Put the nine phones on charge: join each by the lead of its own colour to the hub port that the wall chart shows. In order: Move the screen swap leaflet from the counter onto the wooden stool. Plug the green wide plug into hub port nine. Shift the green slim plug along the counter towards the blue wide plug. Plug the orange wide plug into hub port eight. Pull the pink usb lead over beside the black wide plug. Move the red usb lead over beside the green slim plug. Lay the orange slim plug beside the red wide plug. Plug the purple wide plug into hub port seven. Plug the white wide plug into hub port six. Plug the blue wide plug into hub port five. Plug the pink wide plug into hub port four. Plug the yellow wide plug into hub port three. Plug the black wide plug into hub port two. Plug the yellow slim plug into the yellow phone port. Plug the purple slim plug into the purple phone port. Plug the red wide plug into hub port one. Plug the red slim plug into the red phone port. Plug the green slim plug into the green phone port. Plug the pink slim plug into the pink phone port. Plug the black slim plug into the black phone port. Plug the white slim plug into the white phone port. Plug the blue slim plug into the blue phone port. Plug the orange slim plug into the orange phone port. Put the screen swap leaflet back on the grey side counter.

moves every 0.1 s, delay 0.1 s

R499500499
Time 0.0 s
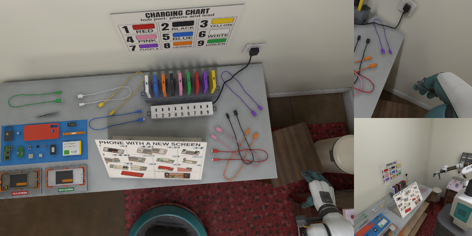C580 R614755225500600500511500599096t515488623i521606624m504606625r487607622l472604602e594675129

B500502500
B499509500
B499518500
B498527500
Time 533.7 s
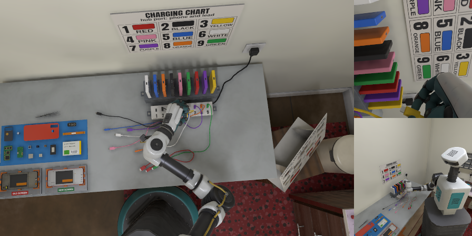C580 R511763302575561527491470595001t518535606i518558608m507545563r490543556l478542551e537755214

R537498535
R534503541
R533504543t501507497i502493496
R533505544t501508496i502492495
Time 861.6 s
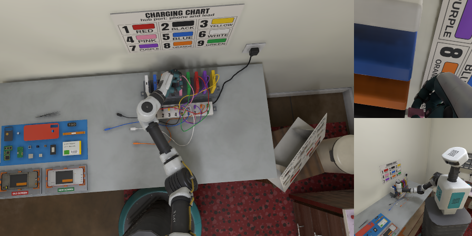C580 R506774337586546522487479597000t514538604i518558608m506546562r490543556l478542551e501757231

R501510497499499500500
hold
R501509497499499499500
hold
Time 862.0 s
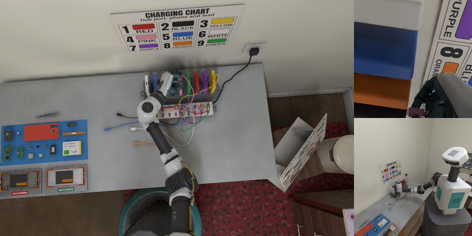C580 R506774337585547523486479597000t513539603i518558608m506546562r490543556l478542551e502757230

hold
Rt507519489
hold
R501510497500497500500
R501510497501495500500
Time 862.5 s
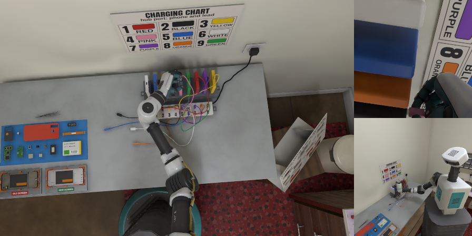C580 R506774337585546524484478596000t513539603i518558608m506546562r490543556l478542551e502757230

R501510497501498500500
R500510497501502499500
R499511497500506499500
R500511497500508500500
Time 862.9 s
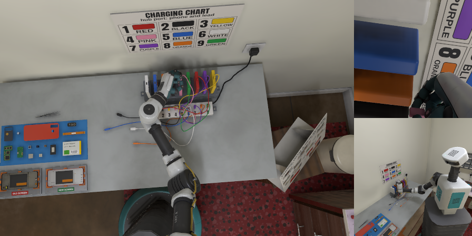C580 R506775337585546527483475595000t512539602i518558608m506546562r490543556l478542551e504758229

R500511497500504500500
R501511496499499499500
R501511496498497499500
R501511497499497499500
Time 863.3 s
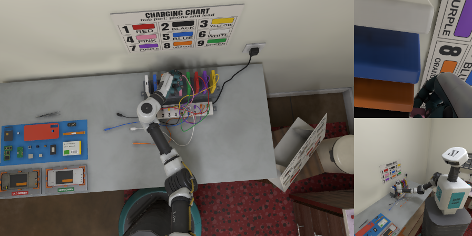C580 R506775337586546524487474596000t512540602i518558608m506546562r490543556l478542551e501758230

hold
hold
hold
R501510497498498500500
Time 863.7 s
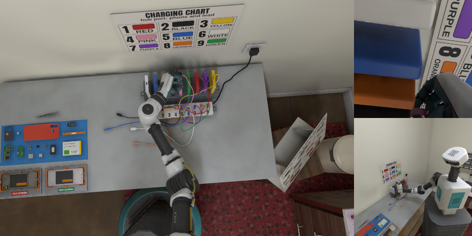C580 R506775337585545526485474595000t512540602i518558608m506546562r490543556l478542551e503758229

R501511496498496500500
R501511496499498499500
R500511497499502499500
R500512497499506499500
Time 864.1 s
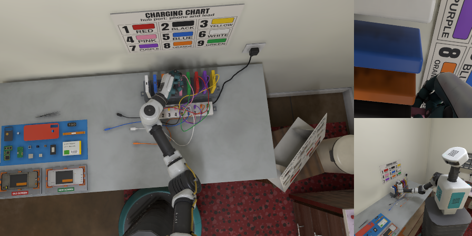C580 R506775337584546528482474595000t512540602i518558608m506546562r490543556l478542551e504758229

R500512497499506499500
hold
R500512497499499500500
R500512496499498500500
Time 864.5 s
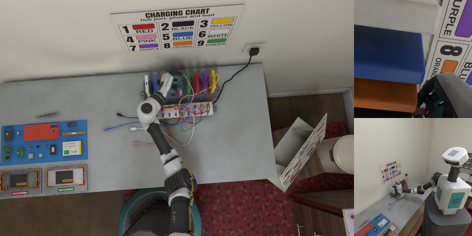C580 R506776337586545524487474596000t511540602i518558608m506546562r490543556l478542551e501758230

R501511496498498499500
R501511497498499499500
hold
hold
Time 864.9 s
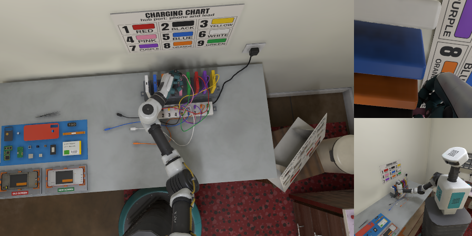C580 R506776337585545526485474595000t511540601i518558608m506546562r490543556l478542551e502758229

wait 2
R500508497
R499506498500500499500
R499503498
R499502498
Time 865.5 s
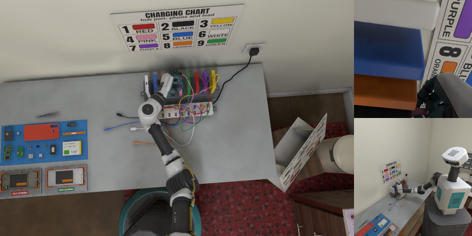C580 R506776337585545526485473595000t511540602i518558608m506546562r490543556l478542551e502758229

R500502499
R500502499
hold
hold
Rt508514494i504480487
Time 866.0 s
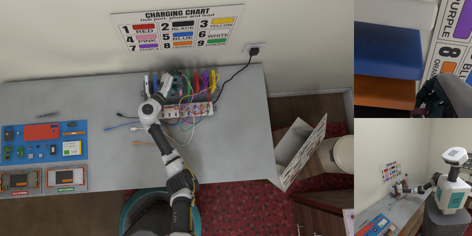C580 R506775337585545526485474595000t512540602i519558609m506546562r490543556l478542551e502758229

Rt507510497i503484490
Rt507506499i502488493l500500499
R500502498499500500500t506504500i501490494
R500502498496500500500t506503500i502492495
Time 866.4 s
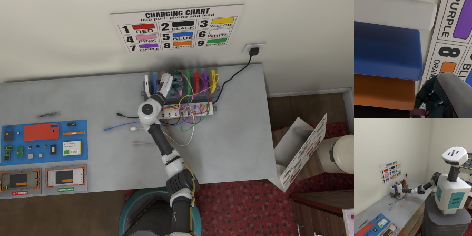C580 R506775337585545526484474595000t513538603i518558609m506546562r490543556l478542550e502758229

R500502499494500500500t505503500i501493496l501500500
R499502499493500499500i501494497l501500501
R499502499493500499500t504503500i501495497m500499501r500500501
R500501499492500499500t503502500m500499502r500499502l501500502
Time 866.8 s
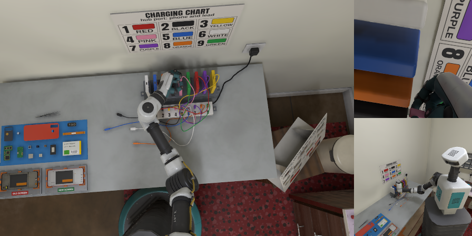C580 R506775337585547523484482597001t515536605i518558609m506546562r490543556l478542550e502758230

R500501499493500499500m500499503l501499502
Ri501496498m500499503r500499502l500499502
R499501499498500500500i500496498r500499502l500499502
Rm500500502
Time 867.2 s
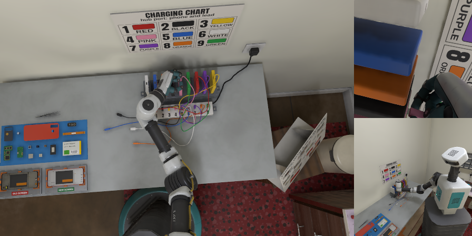C580 R506775337586548519484489598001t516536605i519558609m506544566r490542558l478541553e501757231

Rm500500502r500500502l501500502
Rt501502500
Rm500500502r500500501l500500501
Ri501497498r500499501l500499501
